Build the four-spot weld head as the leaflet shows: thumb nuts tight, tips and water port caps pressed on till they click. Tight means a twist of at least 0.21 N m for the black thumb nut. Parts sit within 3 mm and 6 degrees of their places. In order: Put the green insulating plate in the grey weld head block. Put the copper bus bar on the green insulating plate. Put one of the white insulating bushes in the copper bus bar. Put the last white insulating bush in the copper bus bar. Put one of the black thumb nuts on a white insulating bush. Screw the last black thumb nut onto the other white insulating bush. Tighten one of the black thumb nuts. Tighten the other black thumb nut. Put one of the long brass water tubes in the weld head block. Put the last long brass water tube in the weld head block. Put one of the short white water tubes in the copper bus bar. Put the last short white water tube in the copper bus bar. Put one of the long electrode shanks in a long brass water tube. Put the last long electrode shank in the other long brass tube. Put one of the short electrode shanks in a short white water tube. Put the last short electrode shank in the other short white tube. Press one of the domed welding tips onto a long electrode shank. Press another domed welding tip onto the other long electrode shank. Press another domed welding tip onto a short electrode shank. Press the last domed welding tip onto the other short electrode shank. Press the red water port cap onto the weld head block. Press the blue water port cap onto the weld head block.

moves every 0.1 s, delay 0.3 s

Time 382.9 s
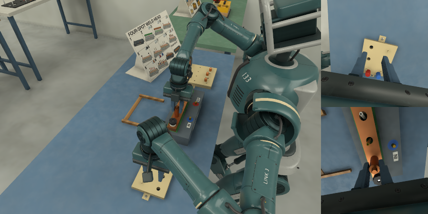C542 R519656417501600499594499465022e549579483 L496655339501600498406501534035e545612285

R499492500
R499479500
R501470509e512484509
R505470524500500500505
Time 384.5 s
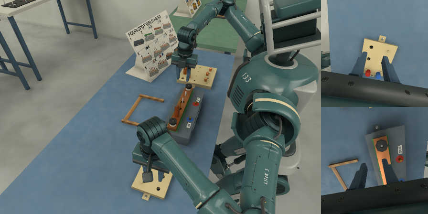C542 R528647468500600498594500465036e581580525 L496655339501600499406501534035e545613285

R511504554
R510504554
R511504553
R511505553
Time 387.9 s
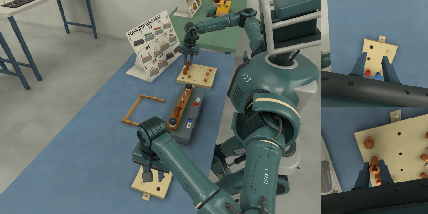C542 R541668532499600499594500465022e615602541 L496655339501600498406501534035e545613285

R495457476
R492471460
R491486449
R491492445
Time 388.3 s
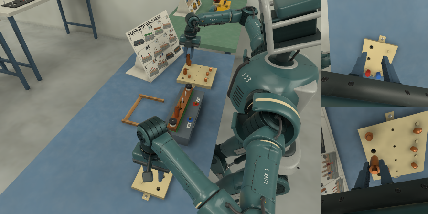C542 R540651527499600499594501465022e615598540 L496655339501600498406501534035e545612285

R490493444
R490493444e468481489
R490493444e467479486
R491493444e465480483
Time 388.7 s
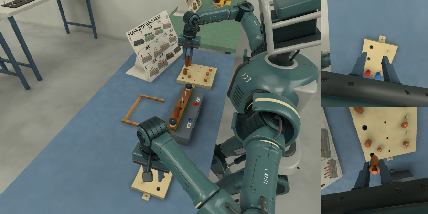C542 R536647505500600499594500465022e604592538 L496655339501600498406501534035e545612285

R491493444e463482480
R490494444e462482476
R490494444e462483472
R490493444e463484469
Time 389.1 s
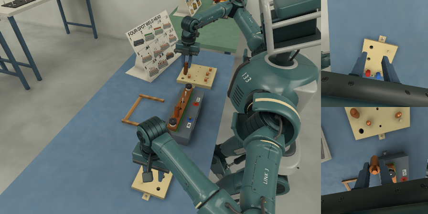C542 R532644479500600499594500465022e590584531 L496655339501600498406501534035e545612285

R490492445e464485466
R490493445e465486463
R490493445e467489461
R490493444e470490458
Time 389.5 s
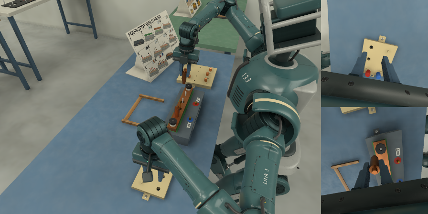C542 R528641456500600499594499465022e574577518 L496655339501600498406501534035e545613285

R491494449e475492460
R493495459
R496496474
R498498489
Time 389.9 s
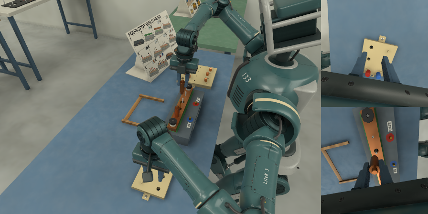C542 R524639436501600499594499465022e561573501 L496655339501600498406501534035e545613285

hold
R500500500
hold
R500502500
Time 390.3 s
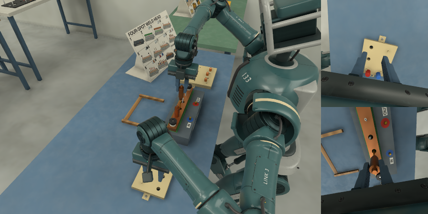C542 R523638429500600499594499465022e558572496 L496655339501600498406501534035e545612285

R499506501
R499510501
R500513501
R501517500
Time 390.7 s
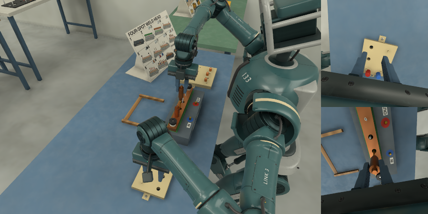C542 R523639429500600499594499465022e558573496 L496655339501600498406501534035e545612285

R500522500
R500524500
R500522500
R500518500
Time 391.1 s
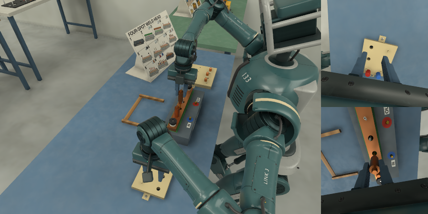C542 R523647429500600499594499465022e556576496 L496655339501600498406501534035e545612285

R500515500
R500511500
hold
R500501500
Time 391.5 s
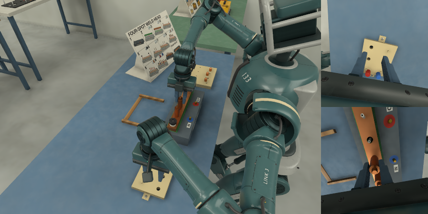C542 R523655429500600499594499465022e554579496 L496655339501600498406501534035e545612285

hold
hold
R500501500500500500514
R500501500500500500512
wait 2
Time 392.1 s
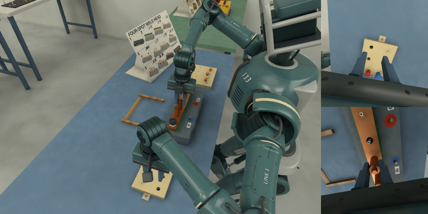C542 R523656429500600499594499465022e553580496 L496655339501600498406501534035e545612285

R500491500
R500477501e507487500
R502470512
R506473529500500500505
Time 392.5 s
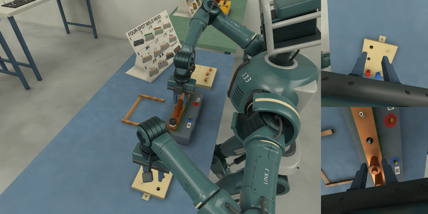C542 R523656429500600499594499465034e553580496 L496655339501600498406501534035e545612285

R509485545
R510499553
R511508556500500500497
R511511557e534511538
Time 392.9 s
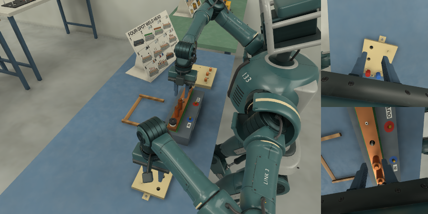C542 R524646437500600499594500465039e562575505 L496655339501600499406501534035e545612285

R511510557501500499500
R511510556
R511510556
R511510557
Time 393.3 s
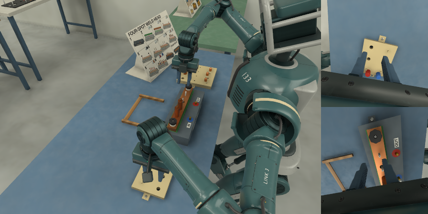C542 R529648461500600498594500465036e576580522 L496655339501600499406501534035e545613285

R511510557e541517523
R511510556e540516519
R511510556e539517516
R511510556
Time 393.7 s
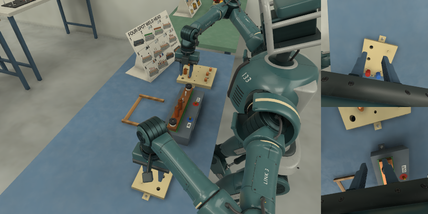C542 R533652484500600499594500465036e593588533 L496655339501600499406501534035e545613285

R511510556
R511510556
R511510556
R510510556
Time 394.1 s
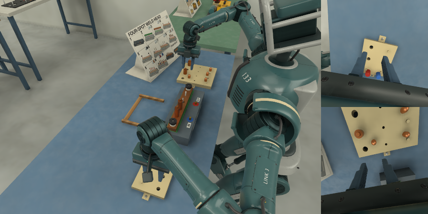C542 R538657508500600499594500465036e608596539 L496655339501600499406501534035e545612285

R510509555e517508501
R510509551
R507512538
R504519519
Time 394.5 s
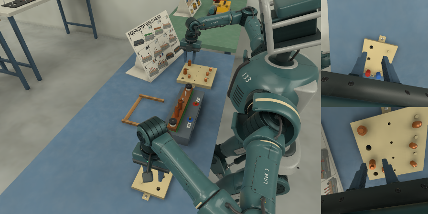C542 R542661531500600499594500465036e618602540 L496655339501600499406501534035e545613285

R500523505
R500523500
R500517499
R500509499
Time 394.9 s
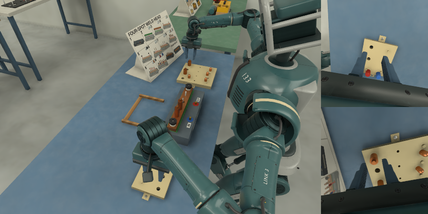C542 R545667544500600499594500465036e620604541 L496655339501600499406501534035e545613285

hold
hold
hold
R499499500
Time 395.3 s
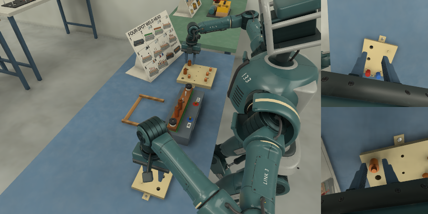C542 R545673544500600500594500465036e619605541 L496655339501600498406501534035e545613285

R499499501500500500464
hold
R499500500
hold
hold
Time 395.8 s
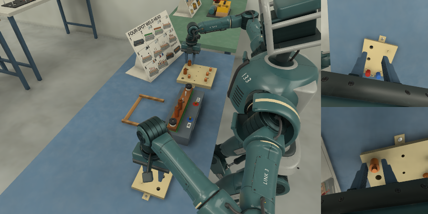C542 R545673544500600500594500465024e619605541 L496655339501600498406501534035e545613285

hold
R500499500
R500492500
R500483500
R500480500
R500482497
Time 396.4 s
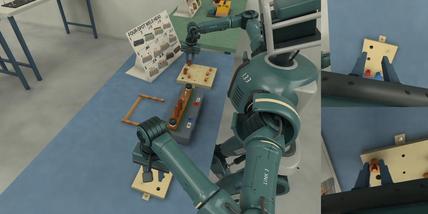C542 R545673544500600500594500465022e619605541 L496655339501600498406501534035e545613285

R497476484
R495470469
R492474455
R491484448
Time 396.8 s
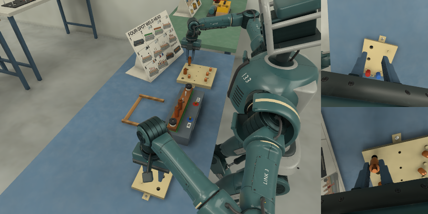C542 R544665543500600500594500465022e620604541 L496655339501600498406501534035e545613285

R490489445
R491490445
R491490444
R490490444
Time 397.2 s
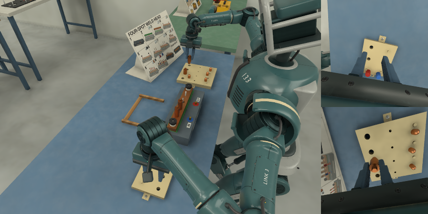C542 R541656524500600500594500465021e614599540 L496655339501600498406501534035e545613285

R490490444
R490489445e465479487
R490489445e463478483
R490489444e462479480
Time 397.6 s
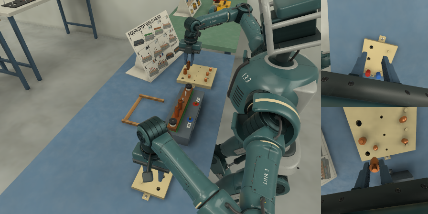C542 R537651501500600500594500465021e601593537 L496655339501600498406501534035e545613285

R491490444e462481476
R491490445e462481473
R490489445e462483469
R490490445e464484466
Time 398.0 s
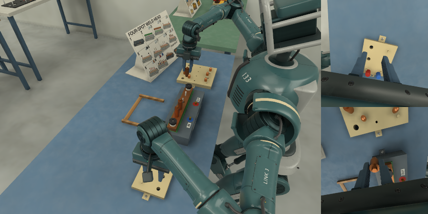C542 R533647478501600500594499465021e585584529 L496655339501600498406501534035e545613285

R490491444e466486463
R491494447499500501500e469489463
R494507463e477497474
R497518481
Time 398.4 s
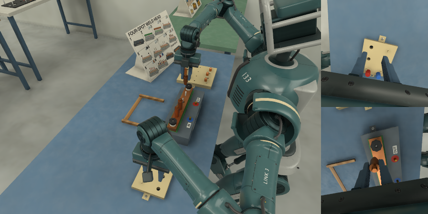C542 R529643455501600500594499465021e569577514 L496655339501600498406501534035e545613285

R498516494
R499507499
hold
hold
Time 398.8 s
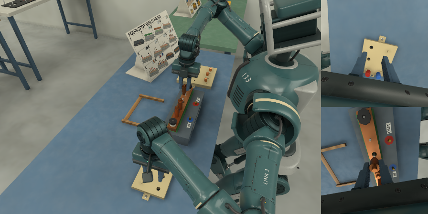C542 R527647441500600499594499465021e562578507 L496655339501600498406501534035e545612285

R500502501
R500505501
R500510500
R500514500
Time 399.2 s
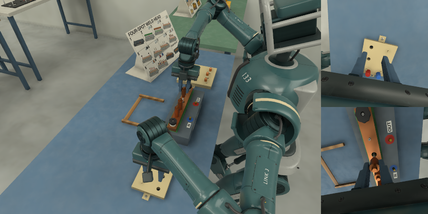C542 R527648441500600499594499465021e562578507 L496655339501600498406501534035e545612285

R500518500
R500519500
R500518500
R500515500
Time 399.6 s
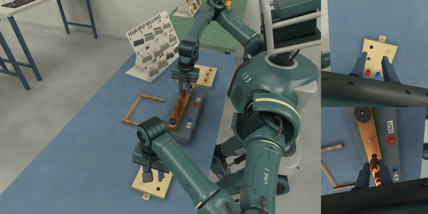C542 R527652441500600499594499465021e560580507 L496655339501600498406501534035e545612285

R500509500
hold
hold
R500501500500500500514
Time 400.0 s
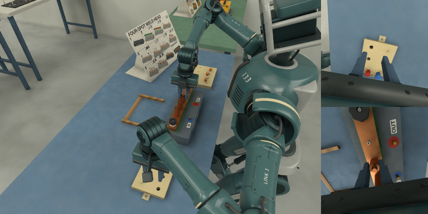C542 R527660441500600499594499465021e558583507 L496655339501600498406501534035e545612285

R500501500500500500513
hold
hold
R500497500
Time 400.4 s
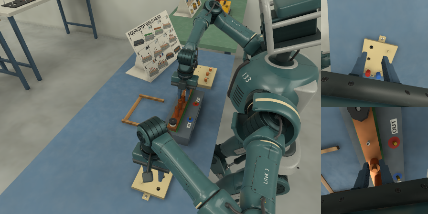C542 R527660441500600499594499465033e558584507 L496655339501600498406501534035e545612285

R500485501
R500472505
R502473522e520488515
R505482540500500500505
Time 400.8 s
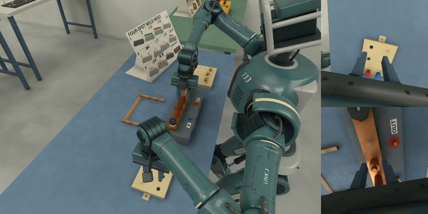C542 R527658441500600499594499465034e559583507 L496655339501600498406501534035e545612285

R506496552
R506506555
R506512556
R507512556501500499505e536514529
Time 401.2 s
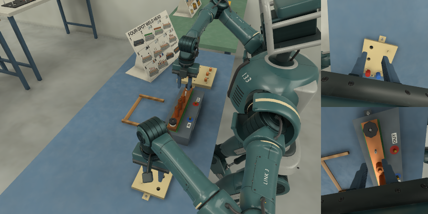C542 R529650455500600498594500465034e570581517 L496655339501600499406501534035e545612285

R507511556501500499497e536514525
R506511556e537516523
R506512556e536517520
R506512556e534516516
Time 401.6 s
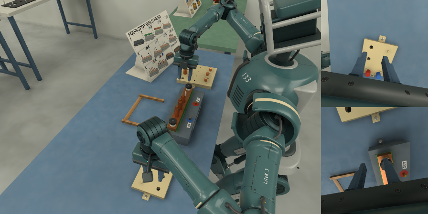C542 R531655479500600499594499465037e585587530 L496655339501600499406501534035e545613285

R506511556e534516514
R506511555e531516511
R506510553e527513508
R505511547e519511505
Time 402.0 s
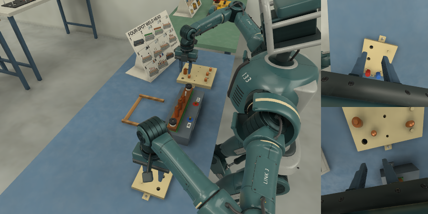C542 R534659502500600499594499465036e600595537 L496655339501600499406501534035e545613285

R503516528500500500500e510509503
R501522510e503507502
R500523501
R500521499
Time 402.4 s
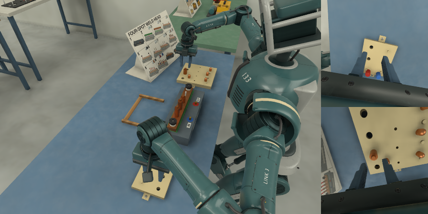C542 R536665520500600499594499465036e608600540 L496655339501600499406501534035e545613285

R500513499
R499505500
hold
R500500500
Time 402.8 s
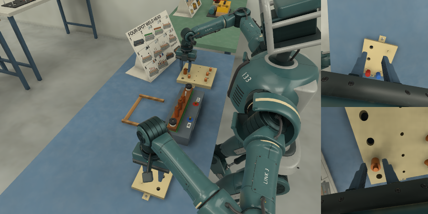C542 R536673521500600499594499465036e607602540 L496655339501600498406501534035e545612285

hold
R501500499
R502500499500500500464
hold
hold
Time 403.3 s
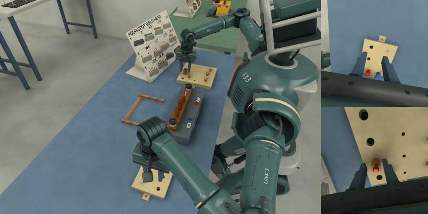C542 R536673521500600499594500465036e607602540 L496655339501600498406501534035e545612285

hold
hold
hold
R500497500
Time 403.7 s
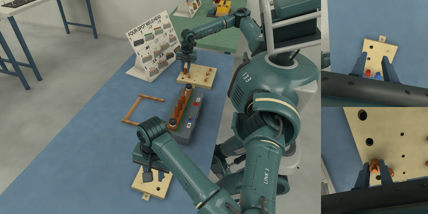C542 R536673520500600499594500465022e607602540 L496655339501600498406501534035e545612285

R500485500
R500470498
R499458490
R498455479
R497465464e487481494
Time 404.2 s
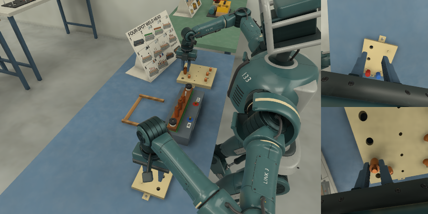C542 R536667520500600499594500465022e608601540 L496655339501600498406501534035e545612285

R496478452e480479492
R496486445
R496488443
R496489443
